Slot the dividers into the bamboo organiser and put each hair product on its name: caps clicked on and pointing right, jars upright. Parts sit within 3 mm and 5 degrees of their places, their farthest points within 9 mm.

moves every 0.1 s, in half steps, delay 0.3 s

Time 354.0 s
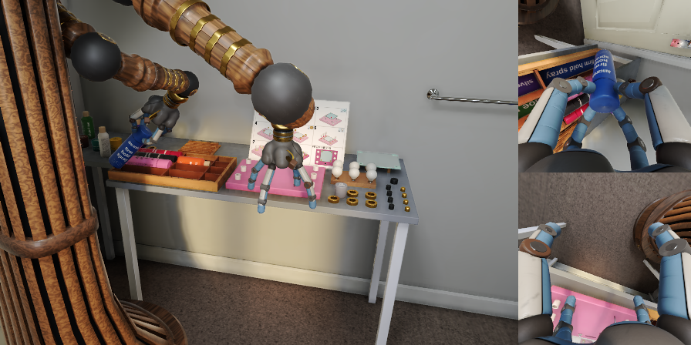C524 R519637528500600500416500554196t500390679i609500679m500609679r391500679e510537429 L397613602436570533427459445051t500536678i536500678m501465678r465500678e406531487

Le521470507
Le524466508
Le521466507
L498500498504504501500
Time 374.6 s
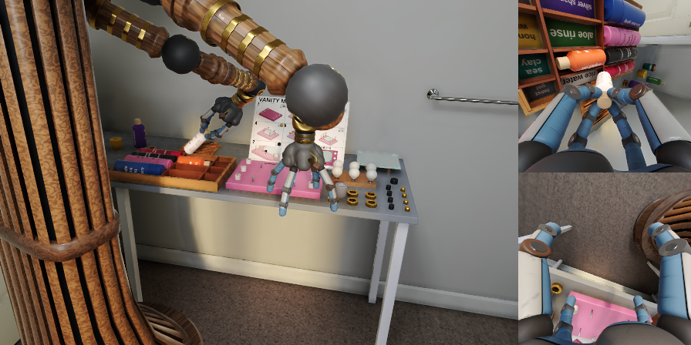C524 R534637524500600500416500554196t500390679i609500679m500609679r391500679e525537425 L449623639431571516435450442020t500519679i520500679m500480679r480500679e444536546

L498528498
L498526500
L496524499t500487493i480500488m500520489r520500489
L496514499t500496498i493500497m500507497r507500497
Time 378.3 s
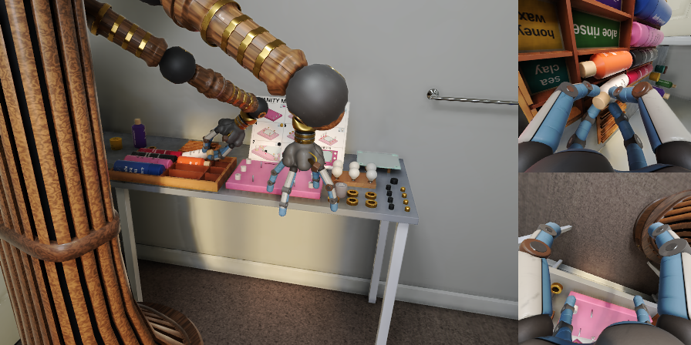C524 R534637524500600500416500554196t500390679i609500679m500609679r391500679e525537425 L451645638431570516436450442028t500523678i526501679m499476678r475499679e438546558

Lt500510501i507500499m501492500r494500500
Li507500500
Lt500503501m501495501
Li506499501
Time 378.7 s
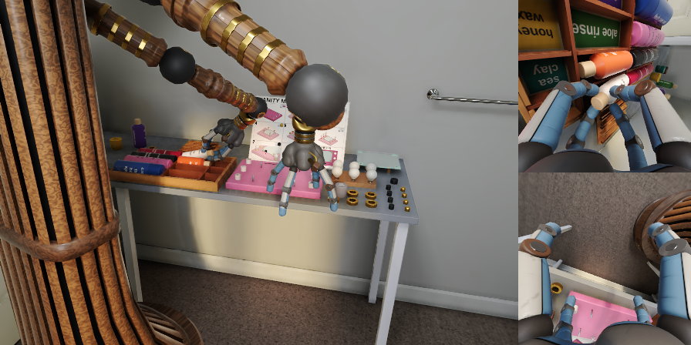C524 R534637524500600500416500554196t500390679i609500679m500609679r391500679e525537425 L450645638431571515436450442035t500528678i529501679m499473678r471499678e438546558

L496498499t500499500i506499502m500495502
L494498499
L494498499i506500503m500495502
L494498499
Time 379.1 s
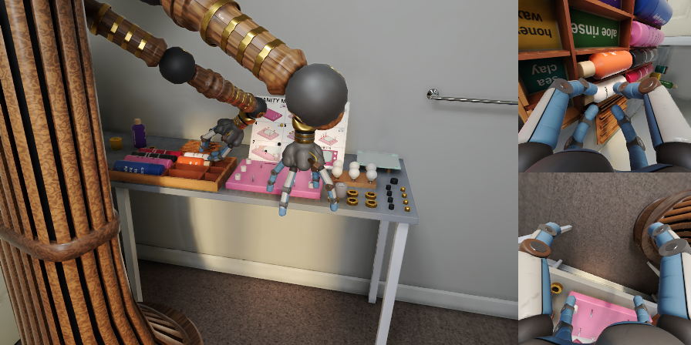C524 R534637524500600500416500554196t500390679i609500679m500609679r391500679e525537425 L450645638431571515436450442047t500535679i532500677m500468678r467499679e438546558

L494498499
L494498499i505501503m499496502
Li505502503
L494500499
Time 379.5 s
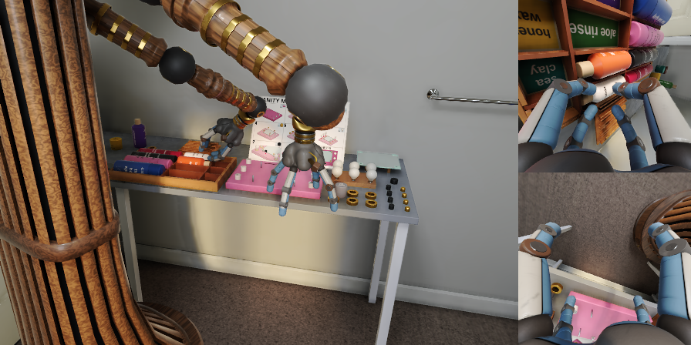C524 R534637524500600500416500554196t500390679i609500679m500609679r391500679e525537425 L450644638431571515436450442048t500534679i534499678m501467678r466499679e438546557

Lm499497501
Lm499498500
L498500498i504503501
L509498494m500499500
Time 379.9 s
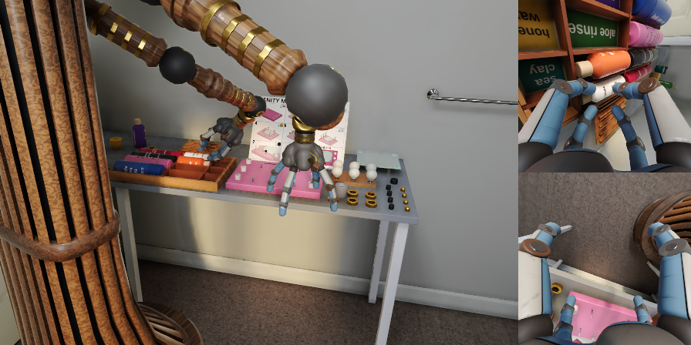C524 R534637524500600500416500554196t500390679i609500679m500609679r391500679e525537425 L450644638431571515436450442049t500534679i534499679m500465680r466499679e438545557

L525496494m501500500
L534494499i502500501m501501500
L532494509i498499499m501502499
L518498522i496498498
L504502528
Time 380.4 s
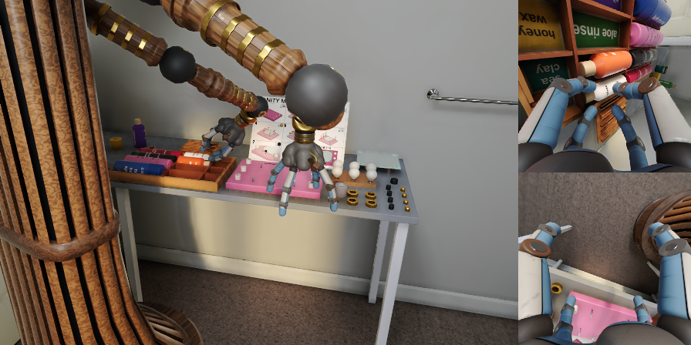C524 R534637524500600500416500554196t500390679i609500679m500609679r391500679e525537425 L451644638431571515436450442051t500534679i537502680m499464679r466499679e438545559

L493502519m500501500
L487500508i499500500
hold
hold
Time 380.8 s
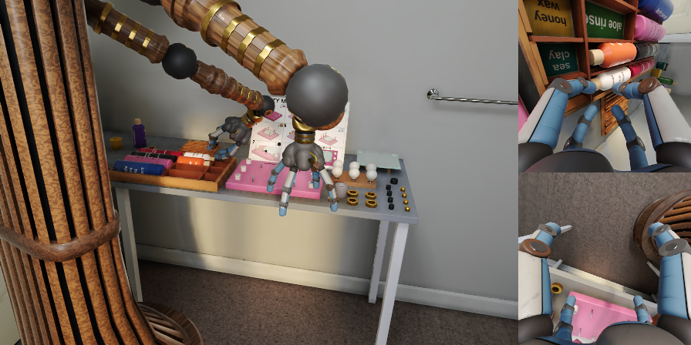C524 R534637524500600500416500554196t500390679i609500679m500609679r391500679e525537425 L458644642431570515436450442049t500534679i535500679m500465679r466499679e437544570

hold
hold
hold
hold
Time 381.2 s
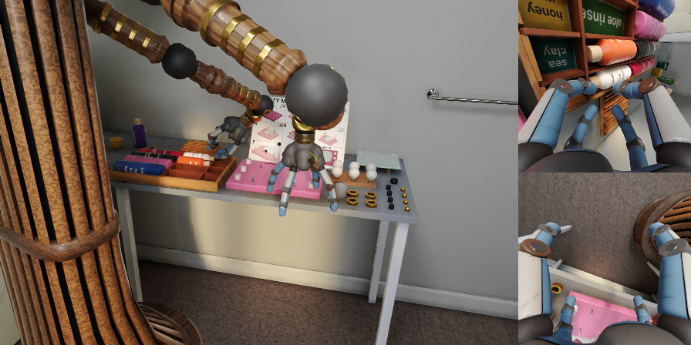C524 R534637524500600500416500554196t500390679i609500679m500609679r391500679e525537425 L457644643431571515436450442048t500534679i534500679m500466679r466499679e437544570

hold
hold
hold
hold
hold
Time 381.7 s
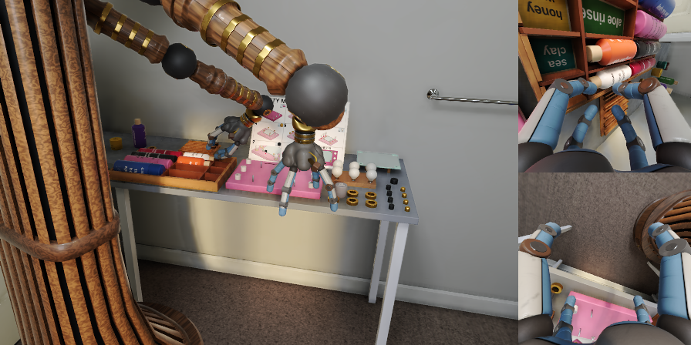C524 R534637524500600500416500554196t500390679i609500679m500609679r391500679e525537425 L457644643431571515436450442048t500534679i534500679m500466679r466499679e437544570

L501478496e512484496
L505458495500500498500t500498500i498500500m500503500r502501500
L494446499499500494500t500498500i496500499m500504499r504501499
L472444504499500492500t500492497i488500495m500512495r512500495
L461444508498500490500t500499499i498500499m500502499r502500499
L437456514496500490500t500494498i492500497m500509497r508500497e512478449
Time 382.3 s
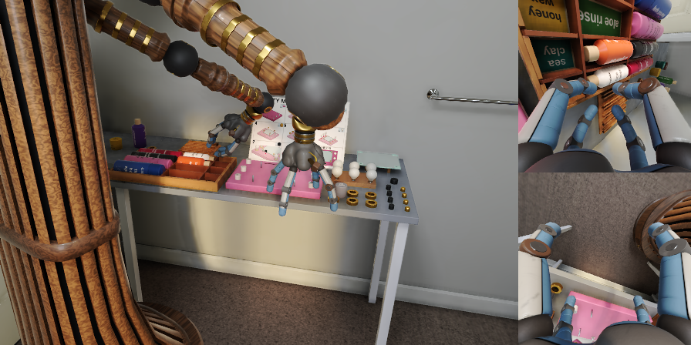C524 R534637525500600500416500554196t500390679i609500679m500609679r391500679e525537425 L457641643431571515436450442048t500534679i534500679m500466679r466499679e440541566

L414468520496500490500t500503502i505500503m500495503r495500503e507484456
L399476524498500490500t500499500i498500500m500502500r501500500e504490463
L393482525498500490500t500504502i506500503m500494503r494500503e502492475
L391488525498500490500e502494490
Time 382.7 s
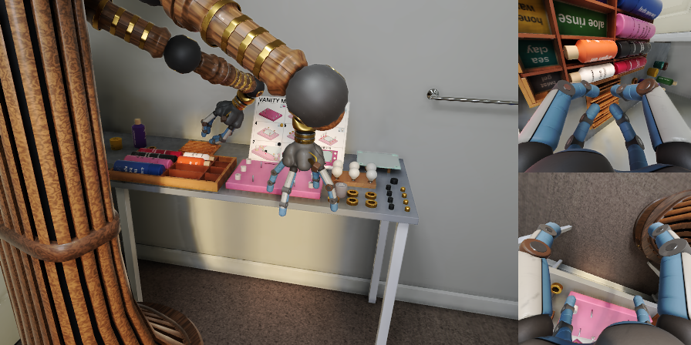C524 R534637524500600500416500554196t500390679i609500679m500609679r391500679e525537425 L449629645437577514432454443035t500529677i526500676m500474676r474500676e444536552

L391488525498500490500e502494500
L391488525498500490500e504494510
L391488525498500488500m500499500
L391488525498500488500
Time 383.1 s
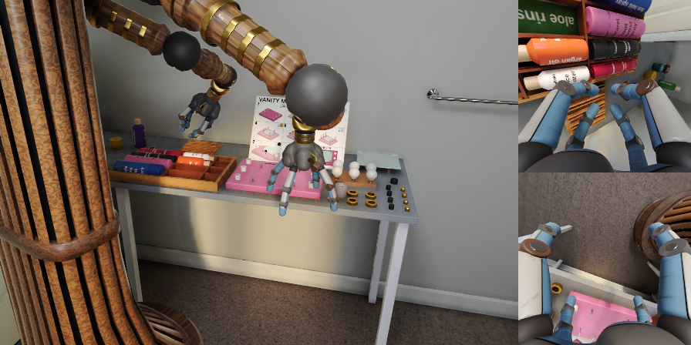C524 R534637524500600500416500554196t500390679i609500679m500609679r391500679e525537425 L427625650444582512428459444040t500531679i529500678m500471679r470500678e445534545

L393488525498500490500e503494542
L391488529498500490500e502492554
L394490533498500488500e498496567
L394490537496500488500e494500576
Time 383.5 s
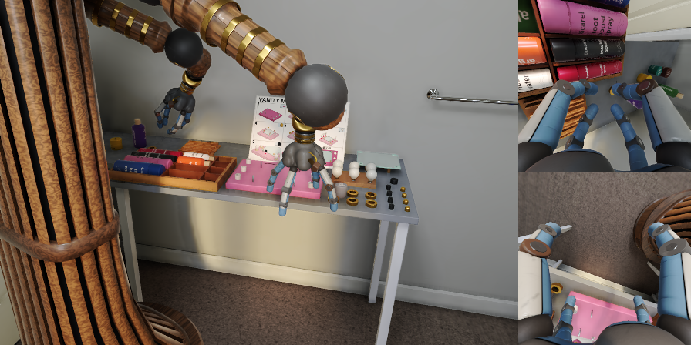C524 R534637524500600500416500554196t500390679i609500679m500609679r391500679e525537425 L403623656452587511424465445043t500531679i531500679m500469679r469500679e446532549

L395488539498500490500e487500585
L395488543498500490500e482500592
L398488546498500488500e475502601
L401488550498498488500e466502607
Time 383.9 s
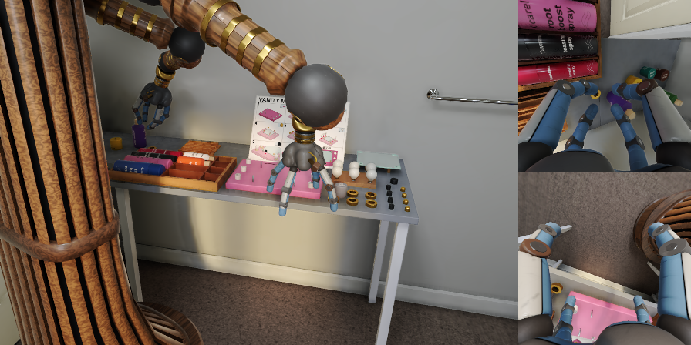C524 R534637524500600500416500554196t500390679i609500679m500609679r391500679e525537425 L380621663460591509421471445043t500531679i531500679m500469679r469500679e445531564

L403490552498500488500e458500608
L403490556498500488500e450500609
L404490560498500488500e442498610
L409488563498500488500e434494610
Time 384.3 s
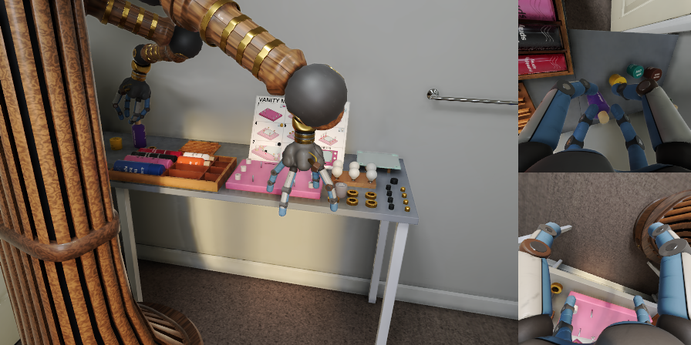C524 R534637524500600500416500554196t500390679i609500679m500609679r391500679e525537425 L361619672467594507420476446043t500531679i531500679m500469679r469500679e440530586

L409488563498500490500e427490605
L409490565500500490500e420488600
L411490567500500488500e414486597
L411490567500500488500e407484592
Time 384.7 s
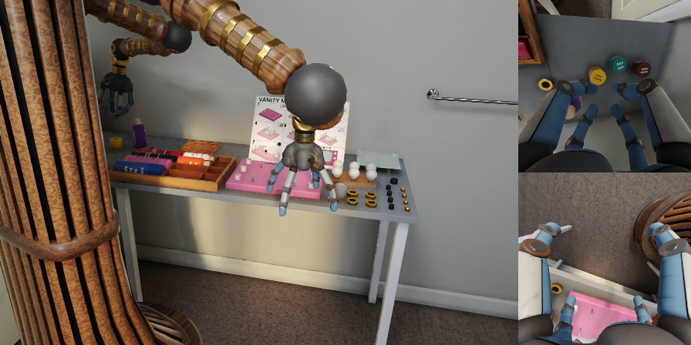C524 R534637524500600500416500554196t500390679i609500679m500609679r391500679e525537425 L338617687477597504418483446043t500531679i531500679m500469679r469500679e427530612

L411488565498500488500e400482585
L411488565498500488500e393482578
L411490567500500488500e387484568
L413496564500500488500e382482561
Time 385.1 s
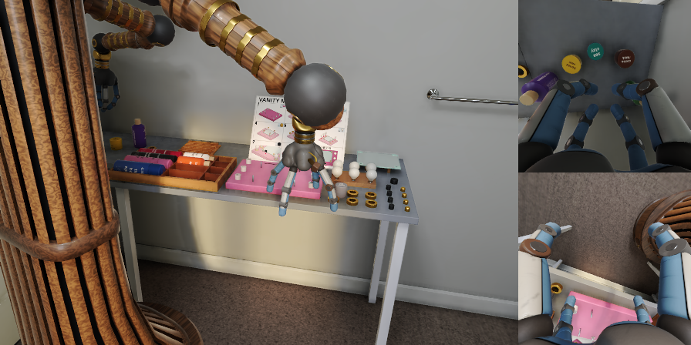C524 R534637524500600500416500554196t500390679i609500679m500609679r391500679e525537425 L319615702485599503416489446043t500531679i531500679m500469679r469500679e407526634

L418502559500500488500e379484551
L438512544500500490500e400494534
L464520526501500494500
L487516510
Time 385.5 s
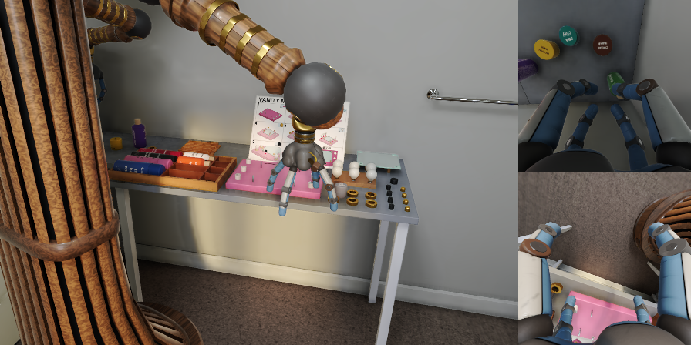C524 R534637524500600500416500554196t500390679i609500679m500609679r391500679e525537425 L300613716494600500416495446043t500531679i531500679m500469679r469500679e381522650

hold
L504498497502500500500
hold
L498500498
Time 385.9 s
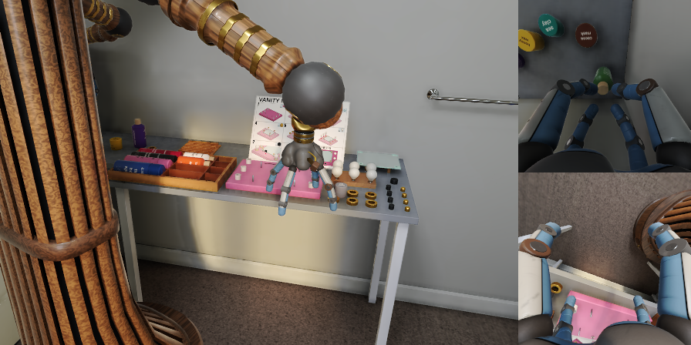C524 R534637525500600500416500554196t500390679i609500679m500609679r391500679e525537425 L291617723500600499415499447043t500531679i531500679m500469679r469500679e365522655

hold
hold
hold
hold
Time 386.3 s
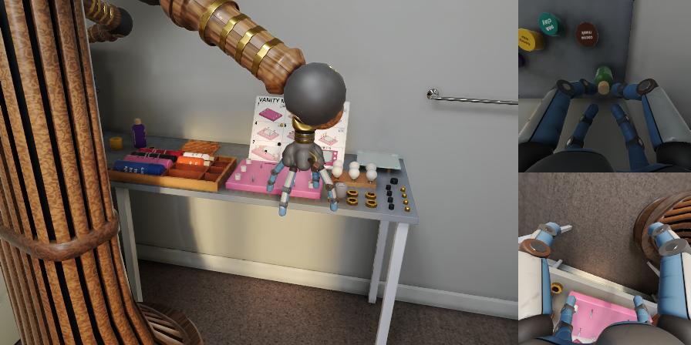C524 R534637525500600500416500554196t500390679i609500679m500609679r391500679e525537425 L291616723500600500415500447043t500531679i531500679m500469679r469500679e365522655

hold
hold
L502500498
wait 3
L502514498
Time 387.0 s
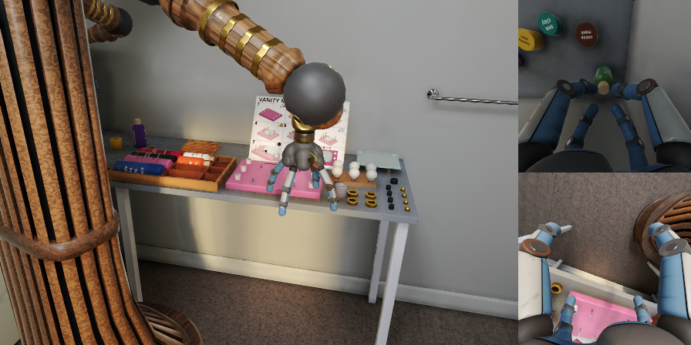C524 R534637525500600500416500554196t500390679i609500679m500609679r391500679e525537425 L291617723500600500415500447043t500531679i531500679m500469679r469500679e366522655

L501532496
L501540496
L500538498
L498536498e488512498
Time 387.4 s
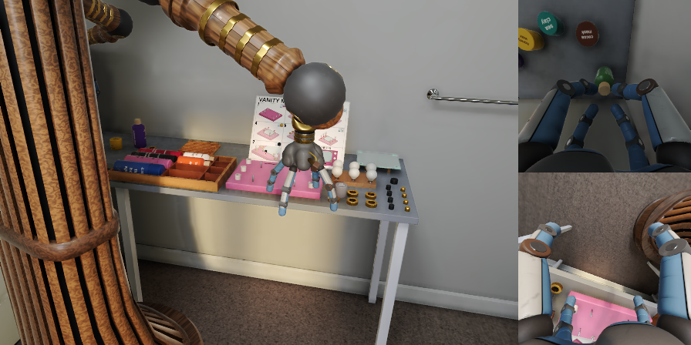C524 R534637524500600500416500554196t500390679i609500679m500609679r391500679e525537425 L292619723500600500415500447043t500531679i531500679m500469679r469500679e366523654

L498530498t500497500i497500500m500503500r503500500
L500514498t500495500i495500500m500505500r505500500
Lt500495500i495500500m500505500r505500500
L500498498t500495500i494500500m500506500r505500500
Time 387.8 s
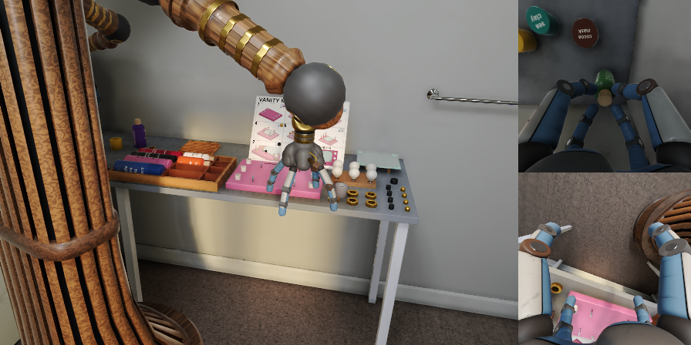C524 R534637525500600500416500554196t500390679i609500679m500609679r391500679e525537425 L292628723500600500415500447043t500531679i531500679m500469679r469500679e363527653

Lt500495500i494500500m500506500r505500500
Lt500495500i494500500m500506500r505500500
Lt500495500i494500500m500506500r506500500
Li494500500m500503500r501500500
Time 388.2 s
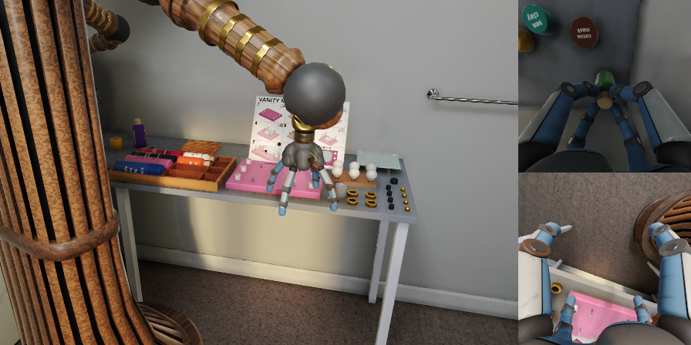C524 R534637525500600500416500554196t500390679i609500679m500609679r391500679e525537425 L292629723500600500415500447030t500525679i525500679m500475679r475500679e363528653

Lt500496498i495500497m500506497r506500497
Lt500490494i485500491m500516491r516500491
Lt500484490i477500485m500524485r525500485
Lt500487493i482500489m500520489r520500489
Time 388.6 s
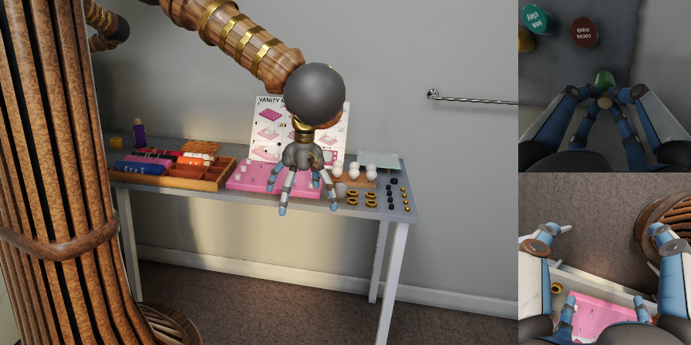C524 R534637525500600500416500554196t500390679i609500679m500609679r391500679e525537425 L292629723500600500415500447023t500522680i520500680m500479680r477500680e363528653

Lm500519489
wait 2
L500478498
L502456498
L516434487503500504500t500486492i480500489m500521488r522499488
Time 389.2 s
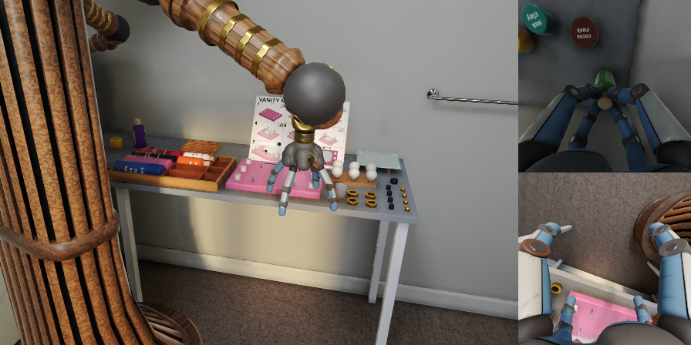C524 R534637525500600500416500554196t500390679i609500679m500609679r391500679e525537425 L292629723500600500415500447021t500520679i519500678m500480679r479500679e363528653

L532426473504500510500i481500489m500520488r521499488e585472487
L558448458503500518500t500485492i479500488m500523487r523499487e615478470
L574476446504500524500t500482490i475500485m500526484r527500484e635502444
L581494439504500526500e636526424
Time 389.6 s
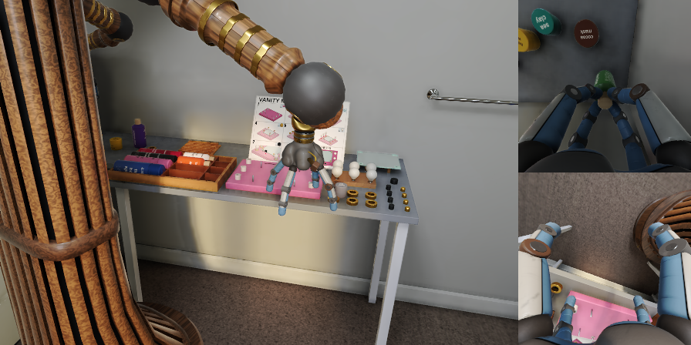C524 R534637525500600500416500554196t500390679i609500679m500609679r391500679e525537425 L293622722499600501416499447021t500520679i519500678m500480679r479500679e368525653

L579498437504500526500e626534411
L579500437504500526500e616536401
L579500437504500526500e606538390
L581500439504500528500e595538382
